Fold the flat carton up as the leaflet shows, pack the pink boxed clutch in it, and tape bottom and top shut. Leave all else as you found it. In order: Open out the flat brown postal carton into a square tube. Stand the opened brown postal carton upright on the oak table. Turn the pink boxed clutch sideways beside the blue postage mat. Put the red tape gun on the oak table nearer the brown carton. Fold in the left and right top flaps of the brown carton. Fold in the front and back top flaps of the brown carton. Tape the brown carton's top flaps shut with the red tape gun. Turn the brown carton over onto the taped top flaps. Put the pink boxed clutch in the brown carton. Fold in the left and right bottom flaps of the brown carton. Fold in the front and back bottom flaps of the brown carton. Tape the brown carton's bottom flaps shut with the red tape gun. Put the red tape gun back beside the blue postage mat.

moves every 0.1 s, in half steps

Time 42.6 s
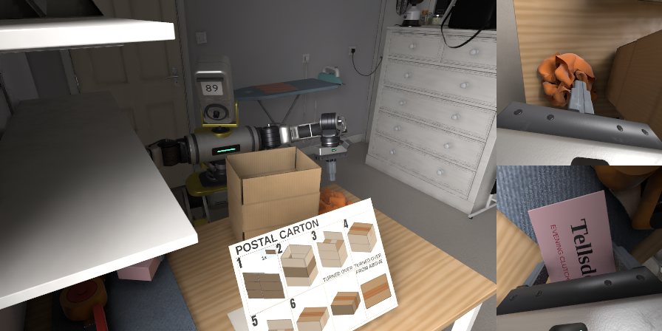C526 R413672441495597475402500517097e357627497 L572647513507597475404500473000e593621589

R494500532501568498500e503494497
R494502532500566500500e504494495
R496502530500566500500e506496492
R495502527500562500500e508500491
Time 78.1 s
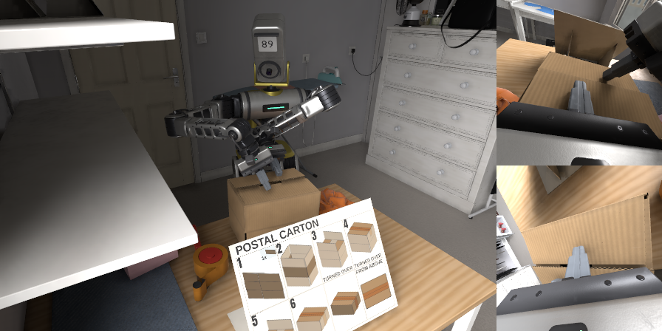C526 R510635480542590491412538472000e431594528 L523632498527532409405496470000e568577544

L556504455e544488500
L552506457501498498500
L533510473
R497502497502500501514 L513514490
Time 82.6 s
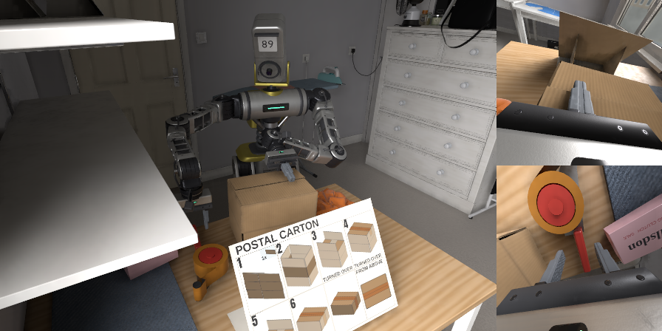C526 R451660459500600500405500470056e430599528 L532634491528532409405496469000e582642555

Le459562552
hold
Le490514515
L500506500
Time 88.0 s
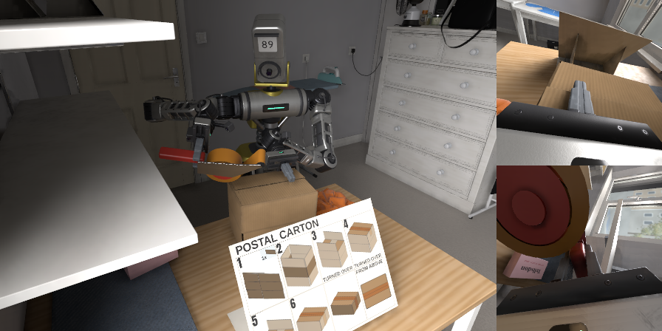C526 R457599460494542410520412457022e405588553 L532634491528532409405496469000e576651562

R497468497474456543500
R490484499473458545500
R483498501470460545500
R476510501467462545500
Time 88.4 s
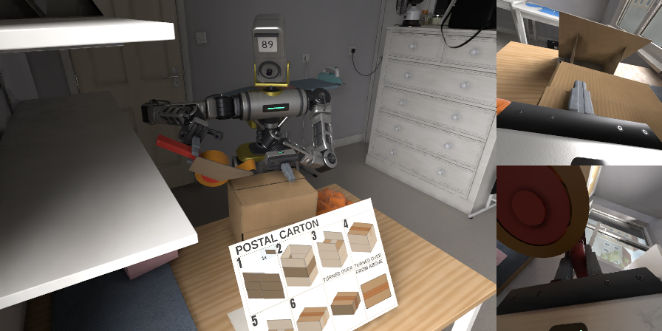C526 R454597460512523403559420489022e399593564 L532634491528532409405496469000e576651562

R469518500464466543500
R470522501466474537500
R473522504471482531500
R479520503474486525500
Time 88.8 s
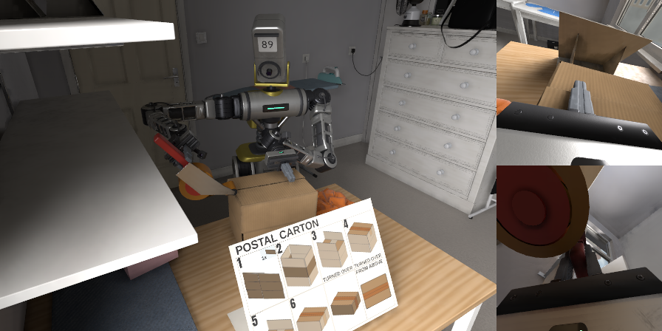C526 R448602460526504403577439518022e395598574 L532634491528532409405496469000e576651562

R485516503482488519500
R493510502491492511500
R497502500496498505500
hold
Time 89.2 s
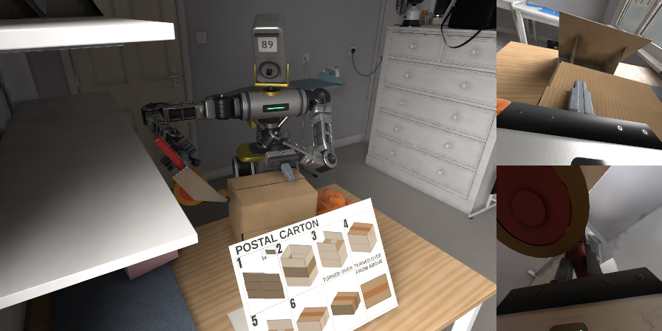C526 R446604460530500405581447525022e395599576 L532634491528532409405496469000e576651562

hold
R500498500500500500500
hold
R504498501
R515498507
R527500515
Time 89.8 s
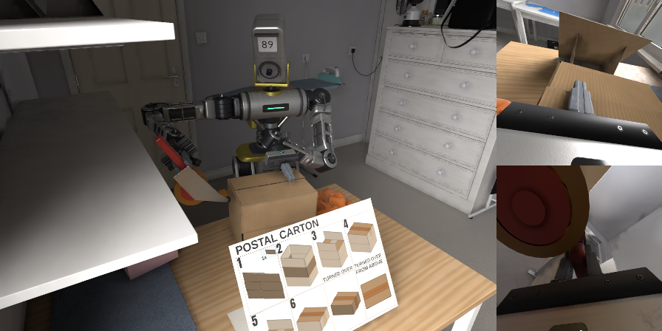C526 R447604461530500405581447525022e395599576 L532634491528532409405496469000e576651562

R530500514
R526500509
R519508505501498498500
R515520504
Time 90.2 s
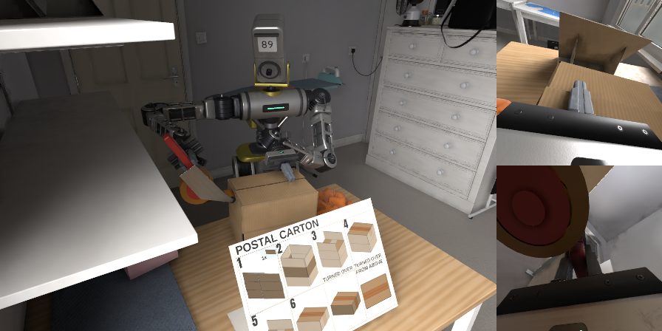C526 R451605463529500404582449525022e395599575 L532634491528532409405496469000e576651562

R509530502
R507534501
R507534501
R507530501
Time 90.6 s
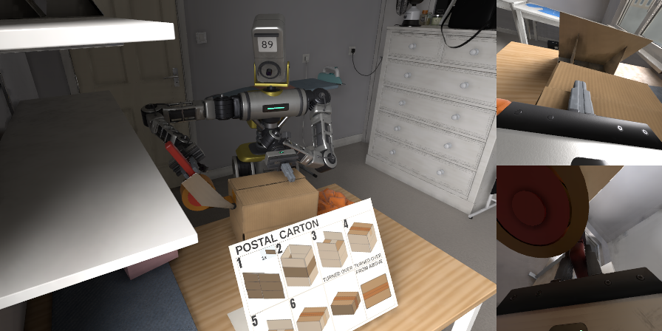C526 R452611463529500404582449525022e395599574 L532634491528532409405496469000e576651562

R507518501
hold
hold
R506496502
R509480502
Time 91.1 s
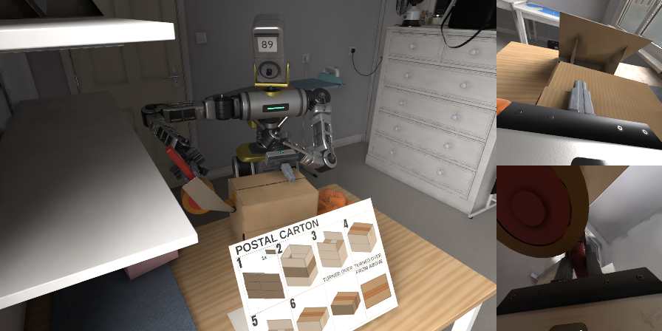C526 R452614463529500404582449525022e395599574 L532634491528532409405496469000e576651562

R509460502
R507446501
R506442502
R502442501500498494500
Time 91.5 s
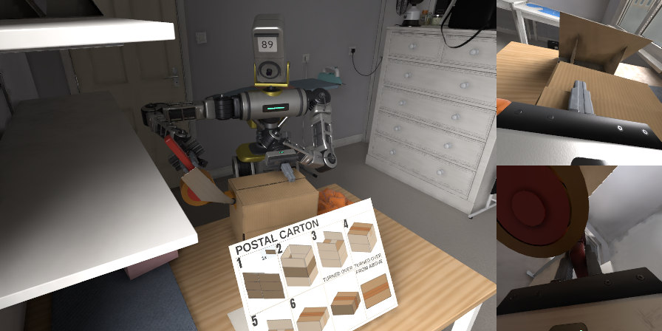C526 R452604463529500404582449525022e395599575 L532634491528532409405496469000e576651562

R503448500500498497500
R515458504500498500500
R525470508499500504500
R525494508497500503500
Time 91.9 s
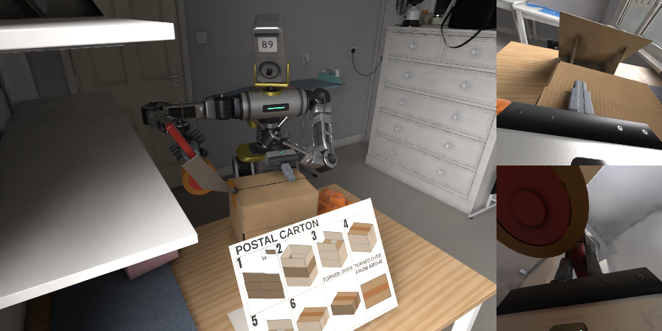C526 R455596464530501405582450526022e395598575 L532634491528532409405496469000e576651562

R519514505497500503500
R528516508499500504500
R547506513499500504500
R562504516499500507500
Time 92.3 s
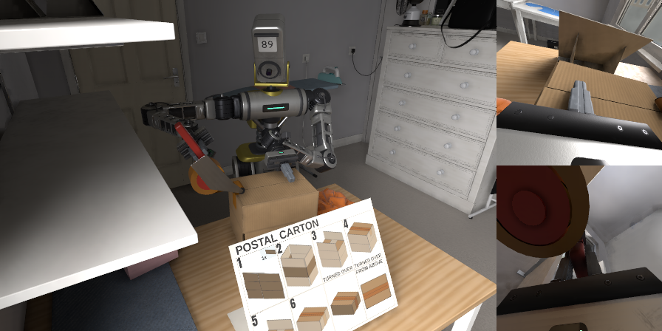C526 R460597466530499405583450526022e396598572 L531634491528532409405496469000e576651562

R567504520e514488465
R567504520e514486462
R563504519e517486462 L500502500
R561504517e520488457 L500494503
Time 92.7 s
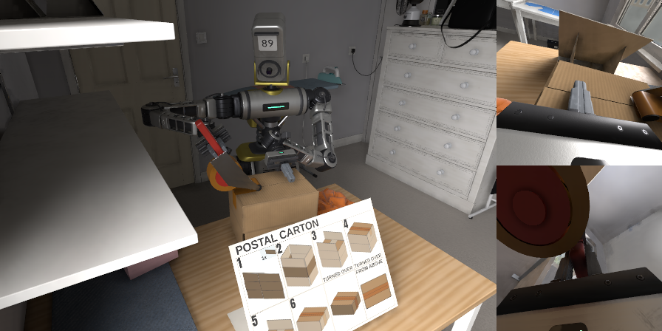C526 R475597471530499405583451526022e399595564 L531634491528532409405496469000e576650563

R561504517e523486454 L495486512498500499540
R564504517 L486484538488500493500
R567504520 L471492562478500486540e489520522
R569504521 L447500557472500487540e463530537
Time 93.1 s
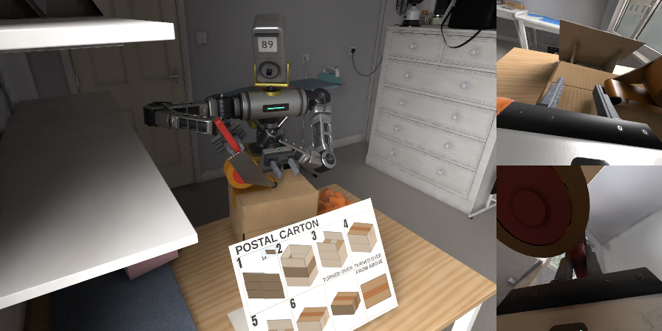C526 R489597475530499405583451526022e405592553 L528632499529523407405499470059e575652564

R567504520 L424502535471500488540e446518527
R568504518 L417502509472500490520
R571504521 L425506489477500493500
R571504521 L455516488487502497500
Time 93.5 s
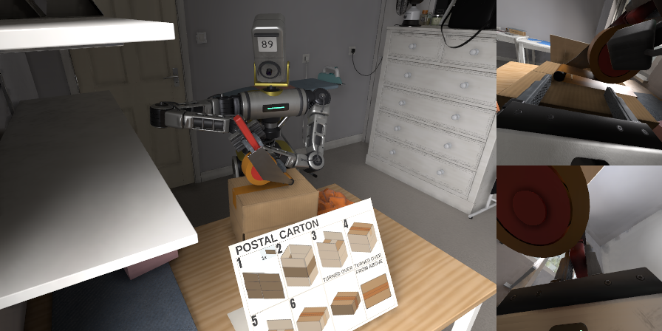C526 R503597480530499405583451526022e415589540 L512633502531502405405500469100e563653567

R571502521499500507500 L485524496
R579490522495500519500 L500520500
R584480524491500529500 L501518498503500500500
R583476523490500536500e592452459
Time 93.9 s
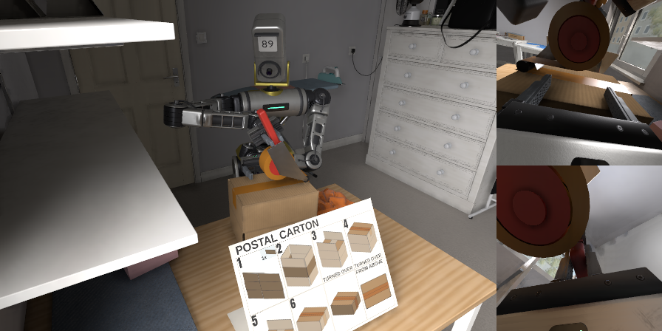C526 R520594485530499405587460528022e432585529 L510634502530498405405500470100e561653568

R577476520489498541500e587446474
R568480518489498541500e578450485
R560480516489500538500
R557482514488500537500
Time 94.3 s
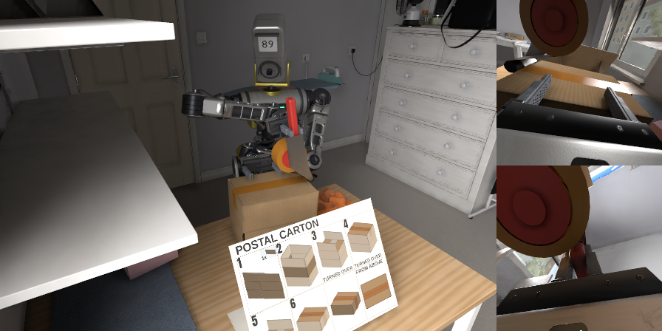C526 R535590490530500405595487530022e450575524 L510634502530498405405500470100e561654568

R557484514488500537500
R558490515489500535500
R558494518489500535500
R558500518489500535500
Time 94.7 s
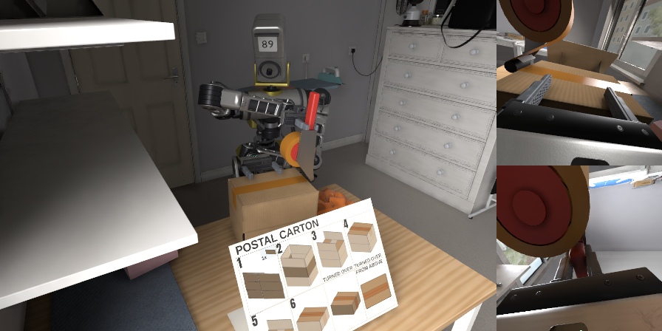C526 R548588494530500405594516529022e465568525 L510634502530498405405500470100e561654568

R560502516489498535500
R558508515489498535500
R557512516489500535500
R554518517489500535500
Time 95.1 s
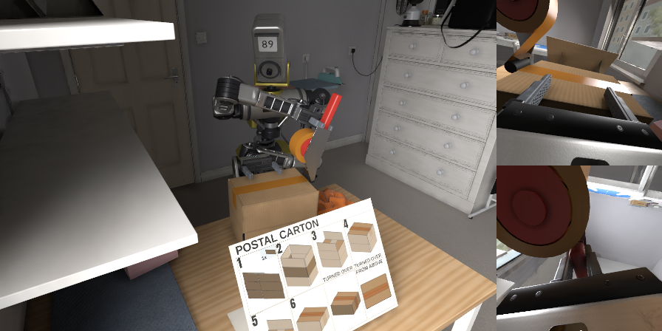C526 R560590498530499405587542527022e480564528 L510634502530498405405500470100e561654568

R554520517490500536500
R552524515490500536500
R551528514490498536500
R549534513489498535500
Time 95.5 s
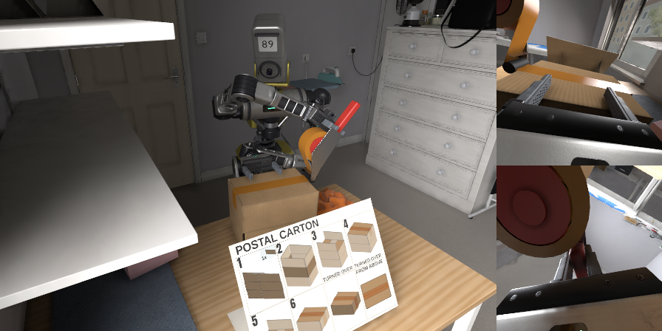C526 R572595502530500405572565523022e494564532 L510634502530498405405500470100e561654568

R547538513489500535500
R544540513490500536500
R538542511490500536500
R535548508489500535500e547530516
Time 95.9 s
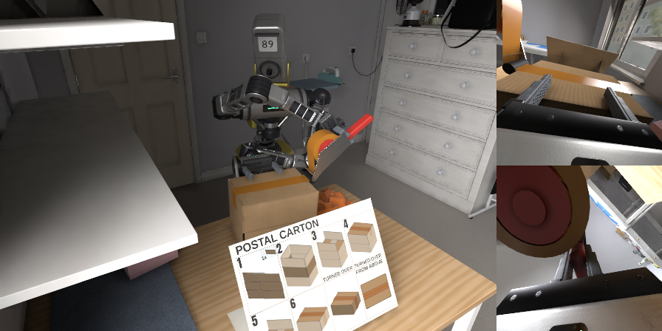C526 R582604505530500405553583517022e506567537 L510634502530498405405500470100e561653568

R530552507490500534500e537548502
R514548502495500522500e517554489
R497542497e503550481
R491538495499500504500e494546479
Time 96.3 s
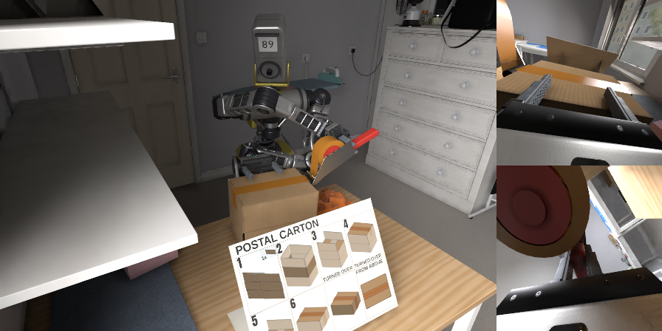C526 R586614506531500405541590513022e511578536 L510634502530499405405500470100e561654568

R490536494e494542482
R490536494e496532489
R490530494499502504500e500522494
R479502490501502493500e483502489
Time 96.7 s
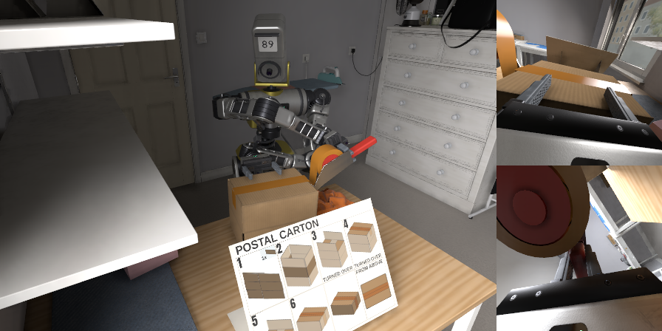C526 R586620506531500405541590513022e511586534 L509634502530498405405500470100e561653568

R468472486505500481500
R459458484508500475500
R457458482508500472500
R456462484508502472500
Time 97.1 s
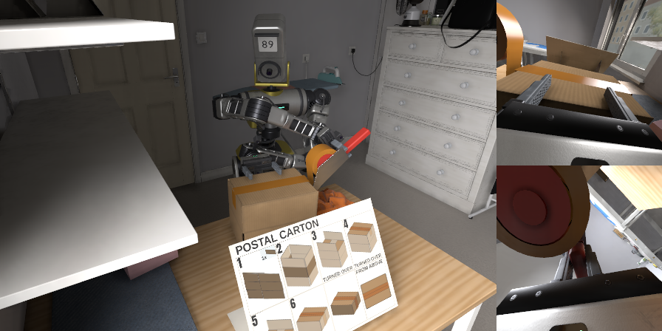C526 R579614504531500405559578519022e503583529 L509634502530499405405500470100e561654568

R456464484508502472500
R456466484508500472500
R456468484508500472500
R458472485508500472500
